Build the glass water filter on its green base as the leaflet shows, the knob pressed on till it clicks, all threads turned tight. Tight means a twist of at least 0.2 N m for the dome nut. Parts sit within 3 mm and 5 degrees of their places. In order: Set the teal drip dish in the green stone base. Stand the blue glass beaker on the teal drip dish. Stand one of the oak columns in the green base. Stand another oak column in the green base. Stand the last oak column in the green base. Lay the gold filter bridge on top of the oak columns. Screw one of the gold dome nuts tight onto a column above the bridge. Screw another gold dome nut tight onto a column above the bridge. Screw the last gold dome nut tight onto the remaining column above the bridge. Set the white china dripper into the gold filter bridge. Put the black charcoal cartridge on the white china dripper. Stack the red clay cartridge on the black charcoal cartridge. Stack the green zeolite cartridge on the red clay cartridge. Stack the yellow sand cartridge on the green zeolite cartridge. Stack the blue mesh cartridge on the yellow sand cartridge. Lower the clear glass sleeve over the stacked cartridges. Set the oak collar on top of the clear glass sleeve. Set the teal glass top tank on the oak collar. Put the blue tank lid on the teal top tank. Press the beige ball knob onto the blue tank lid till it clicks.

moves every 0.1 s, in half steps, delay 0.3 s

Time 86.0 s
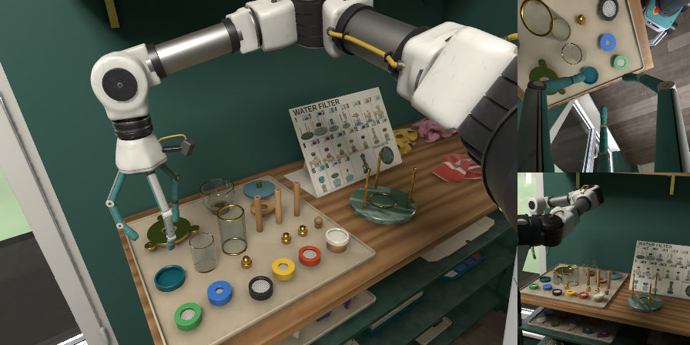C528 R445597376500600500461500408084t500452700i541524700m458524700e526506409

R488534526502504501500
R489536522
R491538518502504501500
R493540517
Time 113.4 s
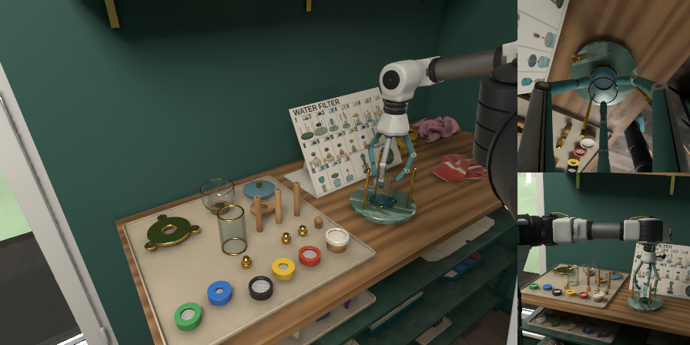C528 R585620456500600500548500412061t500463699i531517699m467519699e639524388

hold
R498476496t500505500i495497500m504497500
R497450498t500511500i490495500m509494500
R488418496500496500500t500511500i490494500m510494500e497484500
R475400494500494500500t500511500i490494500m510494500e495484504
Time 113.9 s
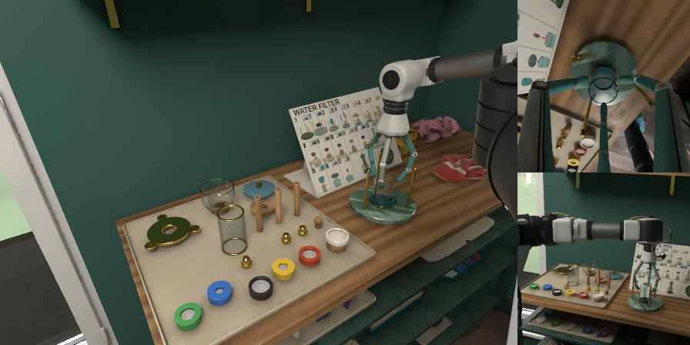C528 R585620456500600500548500412069t500460699i535520699m465520699e639524388

R449398492500492500500t500501500i499499500m501500500e483486517
R424410488500492500500t500505499i494497499m506497499e469486532
R401436486500492500500t500502500i498499500m502499500e457494545
R386458485500492500500t500504500i496498500m504498500e444498556
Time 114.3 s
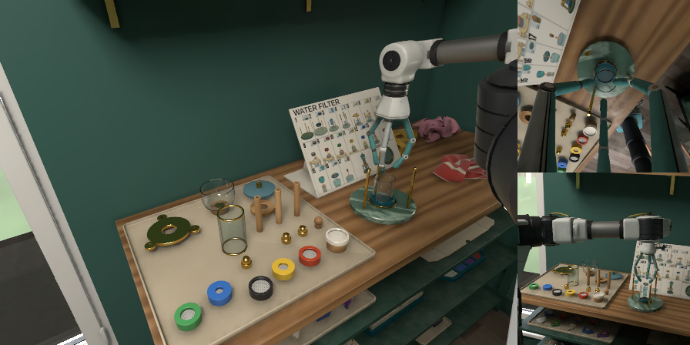C528 R582606456500600500550500414041t500474699i523513699m476513699e639521387

R379474482500492500500t500503501i497498501m503498501e439508559
R376480483500492500500t500502499i496498499m504498499
R376482483500492500500t500507498i491495497m509495497
R376482483500492500500t500501500i498499500m502499500
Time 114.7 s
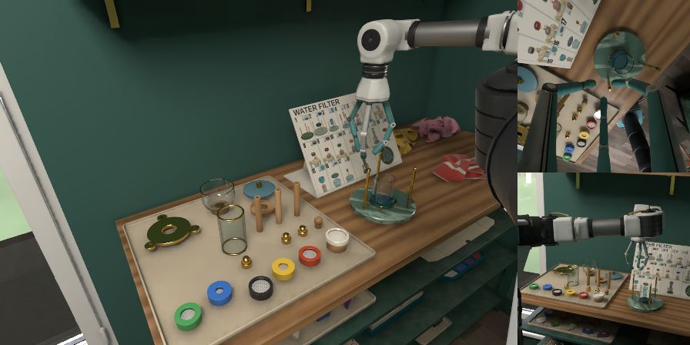C528 R565596454500600500555500416035t500476699i521512699m479512699e634519392

R374484482500492500500t500504500i495497499m505497499
R377488481500492500500t500497502i505503502m496502502
R383508483500492500500t500498501i504502501
R395532484500492500500
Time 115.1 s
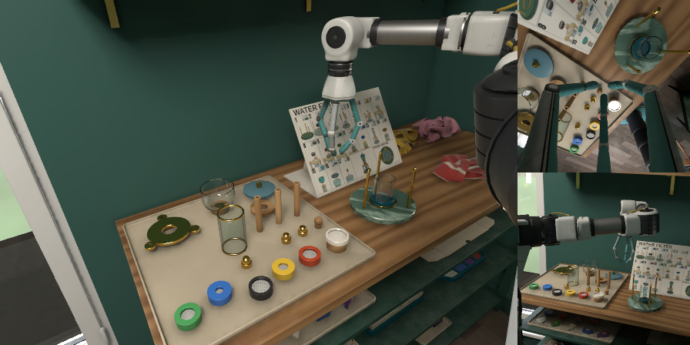C528 R543593451500600500559500419024t500481698i515509698m485509698e622520403

R424554488502492501500
R454566491502494501500
R482558494
R494544495500496503500
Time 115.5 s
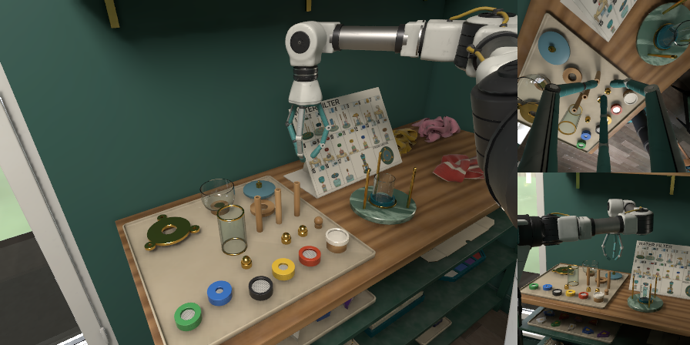C528 R523596449500600500563500422029t500479700i518511699m482510699e606523412

R500524497
hold
R502500497500500500500
hold
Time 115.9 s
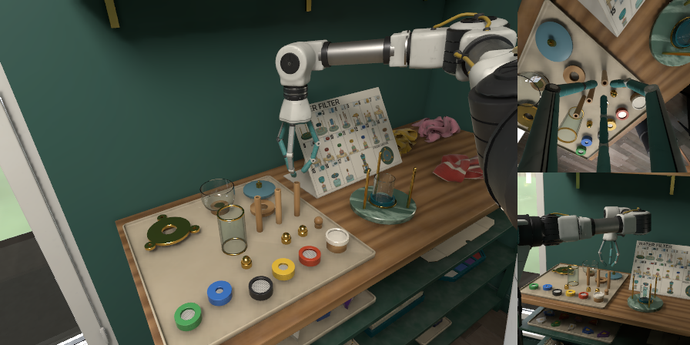C528 R519606448500600500565500424030t500479700i518511699m482510699e601525414

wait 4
R502496497
R504496495
hold
hold
hold
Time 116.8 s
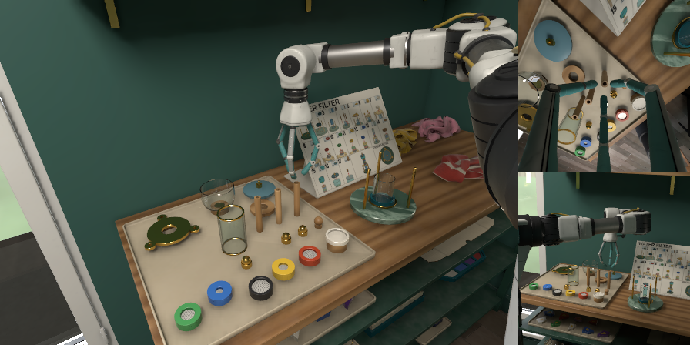C528 R519607448500600500565500424030t500479700i518511699m482510699e601525414

R501520498e495512504
R502544497
R502570497
R501584498
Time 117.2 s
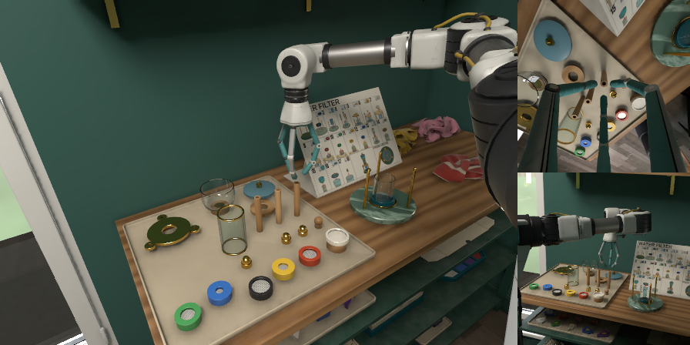C528 R519607448500600500565500424030t500479700i518511699m482510699e602525414

R501586498
R500580497t500503500i498499500m502499500
R501564496t500505500i496498500m504498500
R502546497t500505500
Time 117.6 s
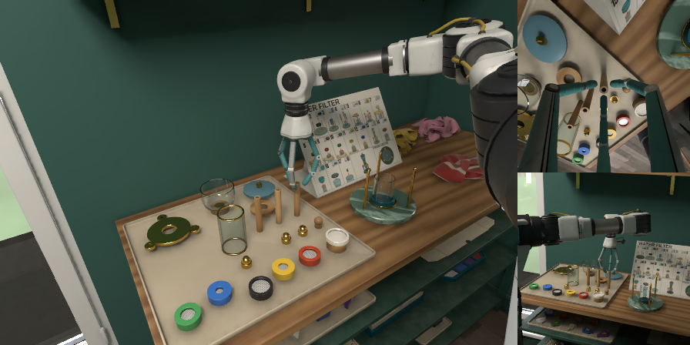C528 R519617448500600500565500424030t500479700i518511699m482510699e600527415

R502522497t500505500i496498500m504498500
R502508497t500505500i496498500m504498500
Rt500505500i496498500m504498500
Rt500505500i496498500m504497500
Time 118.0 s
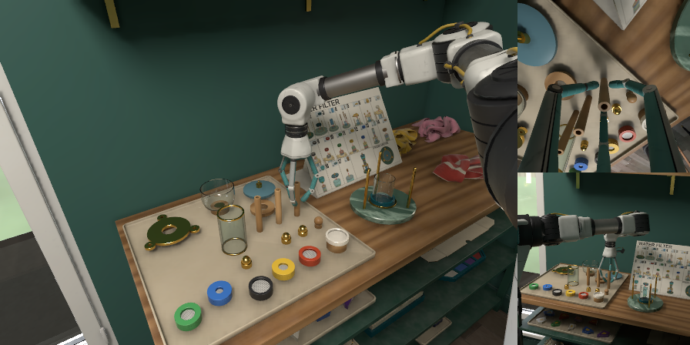C528 R519630448500600500565500424022t500483700i515509699m485509699e598528416

Rt500502499i498498499m503498499
Rt500506498i492495497m508495497
Rt500510495i487492494m513493494
R501494496t500511496i486492494m514492494
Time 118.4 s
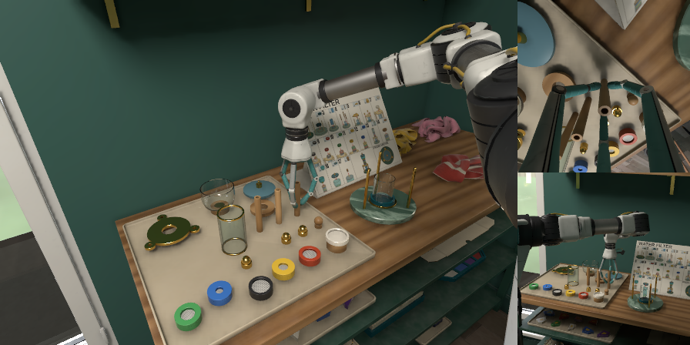C528 R519631448500600500565500424015t500488700i512508700m488507700e597528416

R500472497
R502444497m513493495
R507412498500504500500
R518392496500506500500
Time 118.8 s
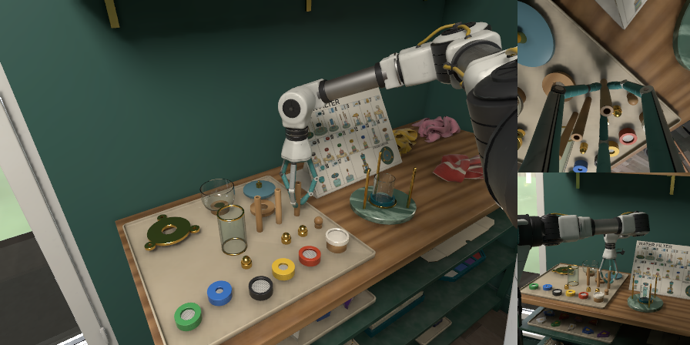C528 R519631448500600500565500424012t500489699i512507699m489506699e597528416

R541386495500508500500
R564390495500510500500e560482472
R586402494500510500500e575484463
R601414495500510500500e581480455
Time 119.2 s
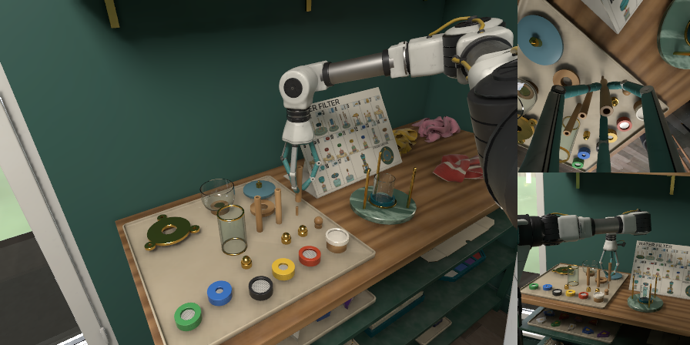C528 R521616448500600500563500423012t500489699i512507699m489506699e601526414

R610428497500510500500e582478449
R615436496498510499500
R619444494498512499500
R622450493498512499500
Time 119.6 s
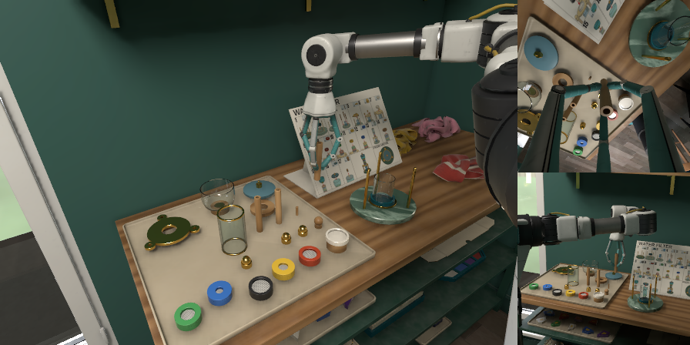C528 R536600448499600501558501419012t500489699i512507699m489506699e614522408

R625460496500510500500e573484432
R626468494500510500500t500509497m514494495e568490431
R628478495500510500500e564496430
R628484495498510499500e558498431
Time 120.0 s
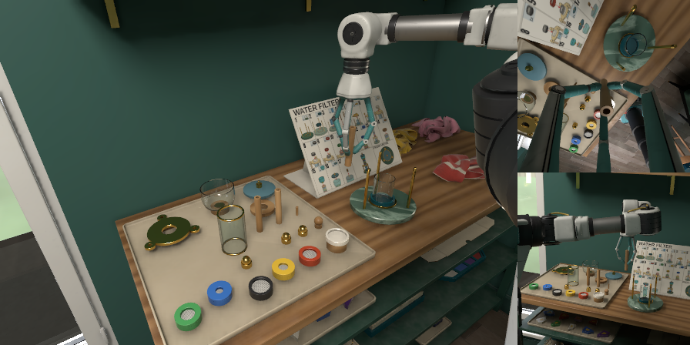C528 R557590447500600500553500415012t500489699i512507699m489506699e629517397

R628490495500510497500
R624496494500510497500t500506498i490494496m509496496
R608508495501510498500
R585520496500508500500m509496497e526514462
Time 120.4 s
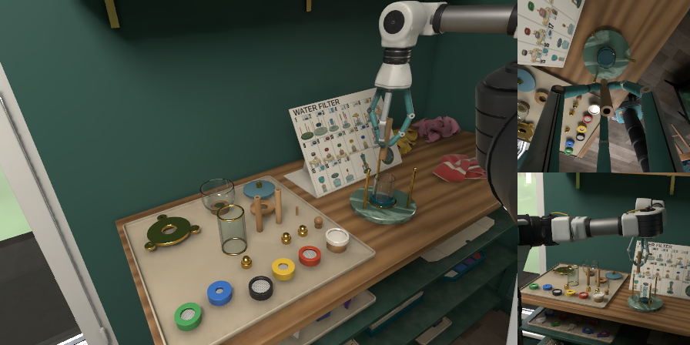C528 R580587447499600500547500412012t500489699i512507699m490507699e641515383

R551528498500506500500
R523532499
R506522499
hold
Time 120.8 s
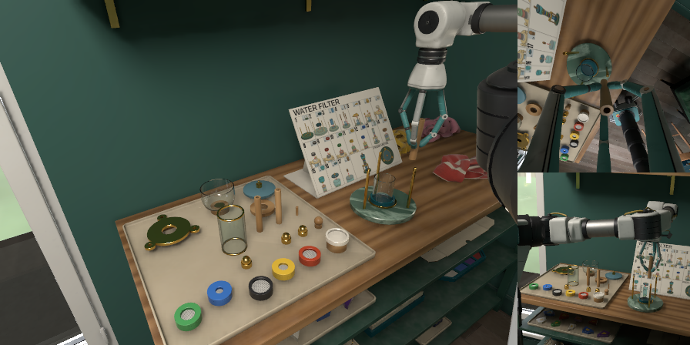C528 R598589446499600500542500409013t500489699i512507699m489507699e649515372

hold
hold
hold
hold
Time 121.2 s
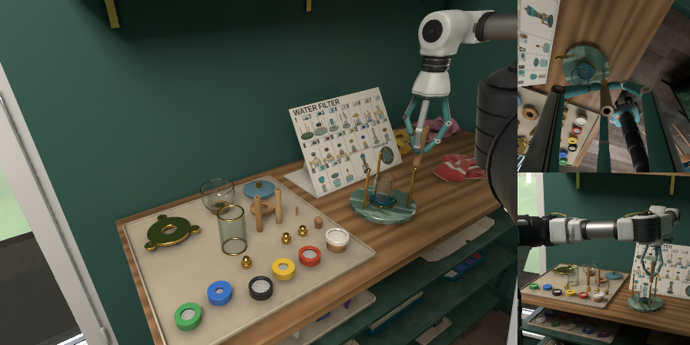C528 R600593446500600500542500409013t500489699i512507699m489507699e650517371

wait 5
R496500499
R493500500
Rt500505499i489495496
hold
hold
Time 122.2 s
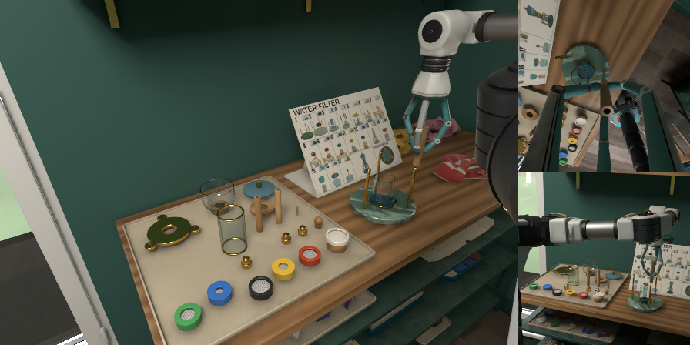C528 R600593446500600500542500409013t500489699i512507699m489507699e650517371

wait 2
R500500497
R501502496
R501506496
R500508497
